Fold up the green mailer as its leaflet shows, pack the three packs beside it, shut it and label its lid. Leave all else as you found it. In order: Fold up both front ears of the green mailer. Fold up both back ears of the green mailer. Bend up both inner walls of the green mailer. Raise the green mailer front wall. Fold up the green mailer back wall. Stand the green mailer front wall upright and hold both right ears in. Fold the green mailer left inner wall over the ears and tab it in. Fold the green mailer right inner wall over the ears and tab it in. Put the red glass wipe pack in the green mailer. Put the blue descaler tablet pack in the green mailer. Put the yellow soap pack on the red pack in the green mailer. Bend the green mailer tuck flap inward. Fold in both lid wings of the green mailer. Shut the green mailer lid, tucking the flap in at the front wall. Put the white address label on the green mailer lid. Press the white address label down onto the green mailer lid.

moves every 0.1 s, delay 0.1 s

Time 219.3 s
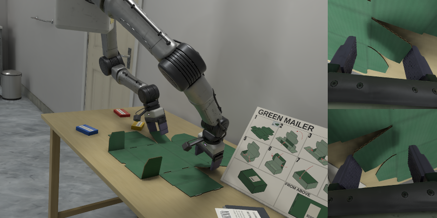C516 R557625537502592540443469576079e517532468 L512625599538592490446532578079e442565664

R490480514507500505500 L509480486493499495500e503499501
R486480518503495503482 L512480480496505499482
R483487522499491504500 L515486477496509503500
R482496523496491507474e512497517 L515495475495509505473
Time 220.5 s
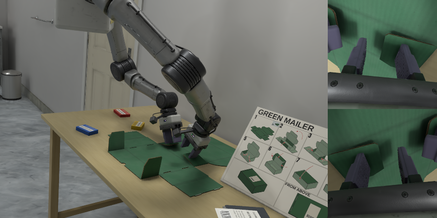C516 R542629558475591534447458573050e520537486 L527629578525591466447542574051e460568651

R509478487503500496500 L491479512503500496500
R511475483504500494500e503482472 L488476516504500494500e487495522
R512478477504500493500 L482478519505500493500
R511483470503500492500 L476483521506500495500
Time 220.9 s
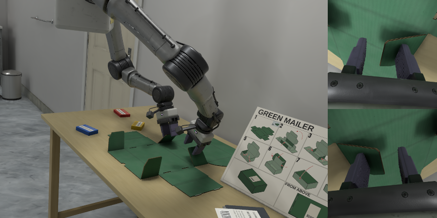C516 R546620552482590539444458571050e521530474 L523620583531590471450542576051e454566660

R505490461499500494500 L466491519505500499500
R500496454495500497530 L458496517505501503529
R498499451493499498500e492485473 L453499516505501506500e476493518
R498502450491499498500e493485476 L452502515505500508500e478492517
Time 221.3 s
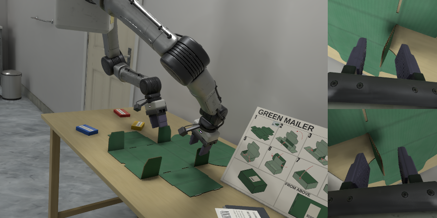C516 R548616534489593536441465572050e517524460 L506616591531593478451535579051e443563668

R500508451490499498500e493490482 L454509516505500509500
R500516452489499499500e493496488 L456516517506501510500
R501522454488500498500e495500494 L457522518507501511500
R502523457487500497500 L460523517507501511500
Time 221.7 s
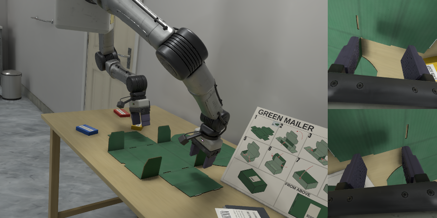C516 R548621512491597521439478576070e514522454 L486621598517597486447521582080e434561673

R502520465489499498500 L468520515505501509500
R502514476493499499500 L477514511504500506500
R501507488496500499500 L489507506502500503500
R501502495
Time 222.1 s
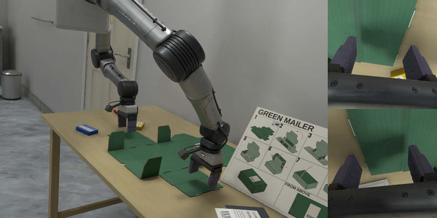C516 R549629499494600508437490577080e513523454 L473628604505600493446509584080e430559674

hold
hold
R500509500 L501509498
R500516499 L501517497
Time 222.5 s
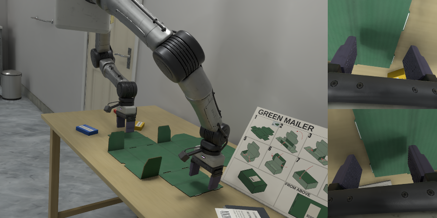C516 R549629498495600507438492578080e513524455 L473629604505600492446509584080e430560673

R499516500 L501515497
R498511502 L502510497
R497505505 L504505495
R495502507 L505502493
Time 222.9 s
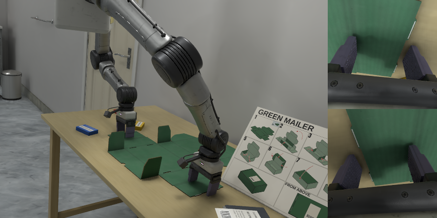C516 R549635498495600507438492578079e513527458 L474635602505600492446509584080e430561671

R494501509 L507501491
R494501509 L507501491
R495500506
L504500496
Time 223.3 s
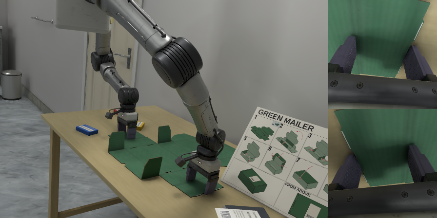C516 R548635501496600506438493578082e513527458 L475635600504600494446507584082e432563668

R497498504 L503498496
R498496504 L503496496
R498494504504499499500 L503493496500501496500
R497493504507499496500 L503491497501501492500
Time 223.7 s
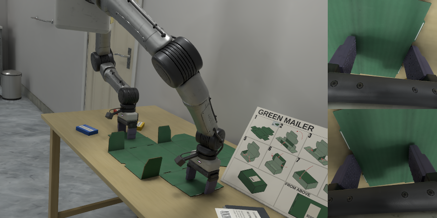C516 R548634501496600506438493578082e512526456 L476634600505600494445507583082e431563668

R496492503511499494500e491493484 L502490496501501487500e493498502
R496490505514499493500 L502489496502500484500
R497488507513503493500 L504487496501496485500
R497488508511507496500 L505487495499493489500
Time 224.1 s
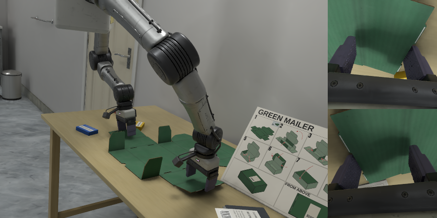C516 R547630501506598521438487577081e508524449 L476630600522597499447513584081e426562669

R498492507507505499500 L505491497499495493500
R498497505503502500500 L504496498499498497500
hold
L502499498
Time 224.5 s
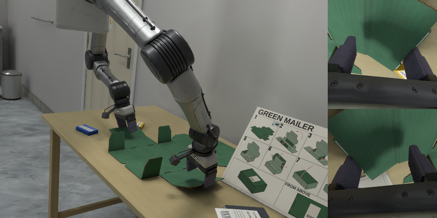C516 R547627502510596527443483580081e506523446 L477627599529596501442517580081e424562668

R499500504502500501500 L502498498499499499500
R500495505503504502500 L503494499497496498500
R500487506505507503500 L505487498495493496500
R495475509510504505500 L507474494491496492500
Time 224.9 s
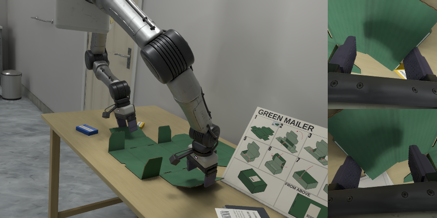C516 R547626502510595528445482581081e506523446 L477626599530595501441518578081e424562668

R491464513515500507500 L508463488488500489500e495492512
R487461518514498507500 L511460482489502490500e501496507
R484463522510497505500 L514463478492502493500e506503497
R482466525506496503500 L517467474495503495500e512510486
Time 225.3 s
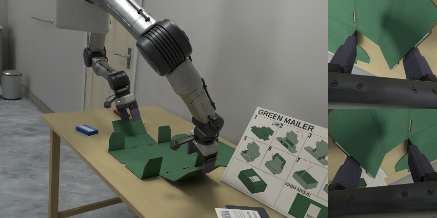C516 R543610508502590545449463577080e503515439 L481610594542590487443537573080e423561671

R479471528502496502500 L519471470498504498500e519515478
R477476531500494502500 L521476467498506501500e526516474
R476481531499492503500 L521480467497508502500e529514474
R480487526499493503500 L517486473498507502500e525511478
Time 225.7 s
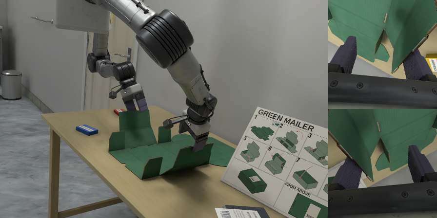C516 R534598520495589546444459572080e505512439 L490598581542588480450541576080e433567660

R486493517499495502500 L511492482499505502500e518506485
R497498503500499501500 L501498496499501500500
R508503490502503499500 L493503511500497499500
R515509481502505498500 L486509522502494498500
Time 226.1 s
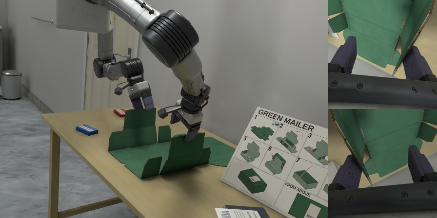C516 R530596525491589544441459570080e506512440 L494596575540589477453541578080e437568657

R518512476502506497500 L484512527502493497500
R520513474501507498500 L483513529501493498500e477487524
R520512474500507499500 L483512528501494499500e480485525
R521511474 L483512527e482483525
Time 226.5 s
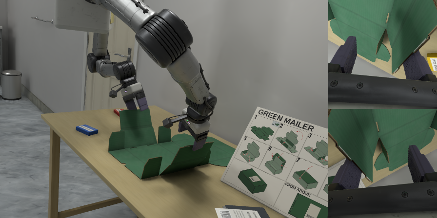C516 R538601514498588547447459574080e502512437 L486601588545588483446541574080e425562668

R517511476500500500505 L483511524500500500514e485483524
R504504494499494499500 L487506509502506501500e497492513
R493496513497487496500 L492500491504513502500
R487495523495480494500 L495498478506520503500
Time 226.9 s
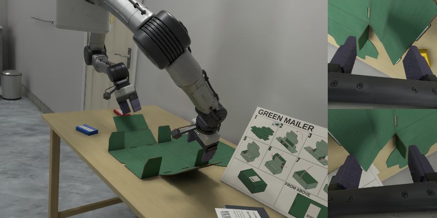C516 R543604509498588547443461572080e503513438 L479604594543589484450539577089e423559674

R482500527494476494500e517500514 L494498474508524503500
R481505527494474494500 L492499475509526503500
R483509524493474494500 L492501476508526504500
R483512522493474494500 L493503477508526504500e530510484
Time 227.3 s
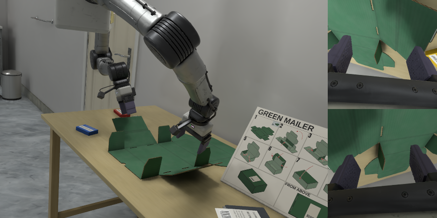C516 R535605520491593537417473549085e510514445 L476604583532593480480527594094e434563668

R483512522494474494500 L494506479508526504500e530508484
R484512522494474493500 L494507481508526504500e528507483
R484512522494474493500 L494508482508526504500e527506482
R483513522494474494500 L494509483508526504500e527505481
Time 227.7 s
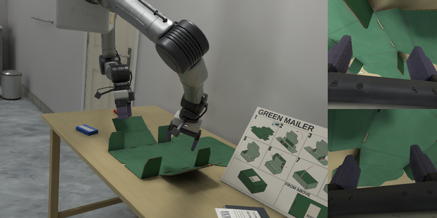C516 R529609528489596525403484519085e515517453 L474606575520596481513516598094e443566662

R484513522494474494500 L495509483508525504500e526504479
R484516522494474494500 L495509483508525504500e526503478
R484519523494475493500 L495509483508526503500
R483524524494475493500 L495509484508526503500
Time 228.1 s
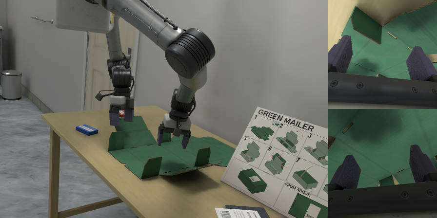C516 R521616538491599512402494480085e522522466 L472610567509599488549506587094e455568654

R482527525494475494500 L495509484508525504500
R485524521495480495500 L496507487507520503500
R490518515496485496500 L497505491505514502500
R495509507498492498500e503504517 L498502495502508501500
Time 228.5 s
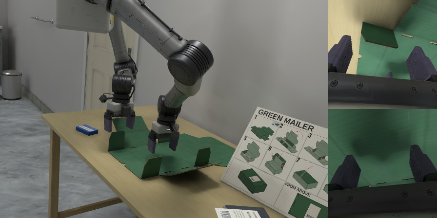C516 R513627548499600501416500445085e524532485 L470614560501600499579500562094e466569642

hold
hold
R500500500
R500502501
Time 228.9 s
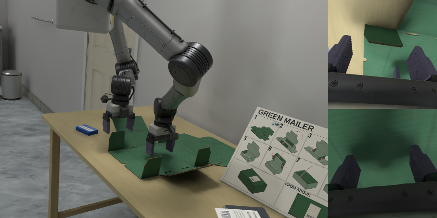C516 R513629550500600500419500441085e524531487 L470614559500600500581500558094e466569641

R500511501
R501519500 L500502500
R499517500 L501513501
R499509500 L501523502
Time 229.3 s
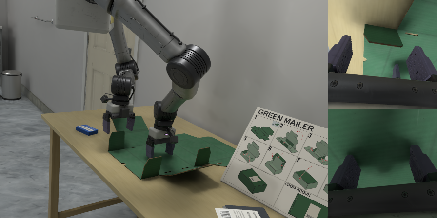C516 R513634550500600500419500442085e523535489 L470615559500600500581500558094e466569641

R499506499 L501528502
R498508499 L501527501
R498510498 L504516503
R497512498 L507504506e507497504
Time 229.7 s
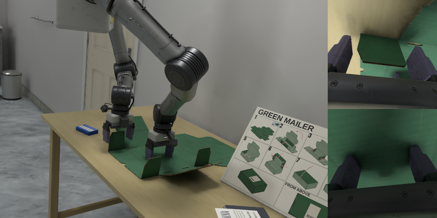C516 R513635550500600500419500442085e522535489 L470627560500600500581500558094e464569641

L508497507
L507492506
L509489508501500500500
L513486510
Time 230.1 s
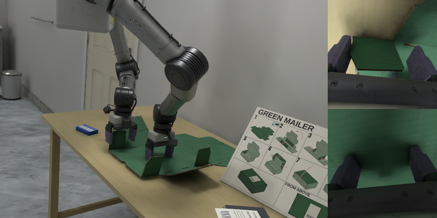C516 R513635550500600500419500442085e522535489 L473625562499600499581501558094e467568644

L515486512
L516488513
L518490514
L519492515
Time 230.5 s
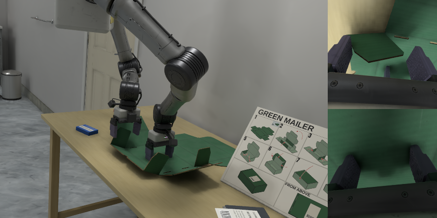C516 R513635550500600500419500442085e522535489 L478619565498600498581502558094e470565647

L519494514
L519496513
L520498512
L520500512
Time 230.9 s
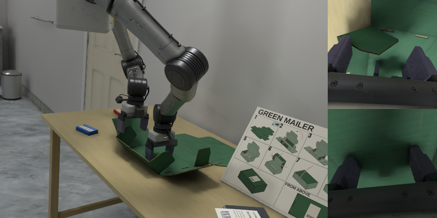C516 R513635550500600500419500442085e522535489 L485615570499600499581502558094e473563651

L519503511
L518504511
L514505509
L509504507
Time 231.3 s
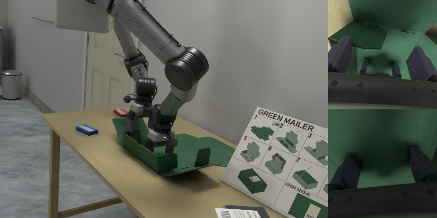C516 R513635550500600500419500442085e522535489 L493616574499600499581501558094e476561654

L501500502
L493496498
L485495494
L480496492
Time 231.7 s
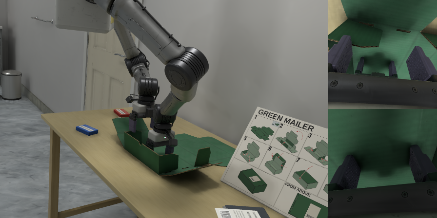C516 R513635550500600500419500442085e522535489 L492615573500600500581500558094e475562653

L478497490
L480496491e497504493
R499512499 L488488496
R500512500 L499480502
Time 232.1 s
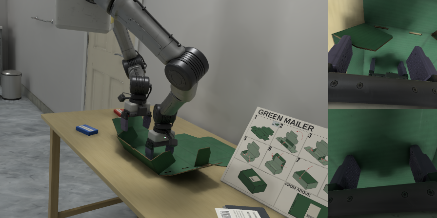C516 R513635550500600500419500442085e522535489 L484613569500600500581500558094e474563650

R501512500 L515480511
L528486520
L534494525
L535501526
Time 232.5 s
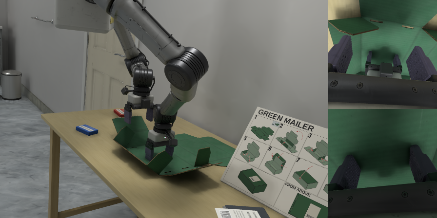C516 R513635550500600500419500442085e522535489 L492606575500600500581500558094e478559657

L535507526
L535511525
L534514525
L532515524
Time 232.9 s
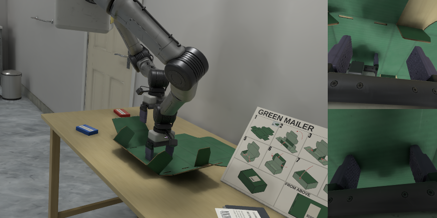C516 R513635550500600500419500442085e522535489 L507609586500600500581500558094e481554664

L525513520
L518509515
L510505508
L503501503
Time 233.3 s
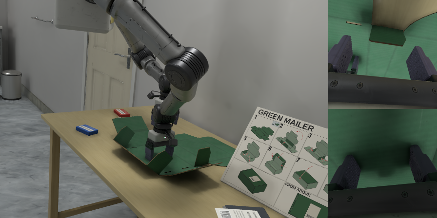C516 R513635550500600500419500442085e522535489 L517614593500600500581500558094e482552666

hold
hold
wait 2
L499500502
hold
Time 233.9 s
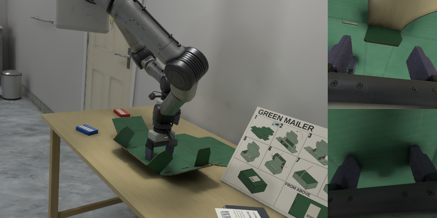C516 R513635550500600500419500442085e522535489 L517614593500600500581500558094e482552666

hold
hold
L499512502
L499525502
L499529501e498506492
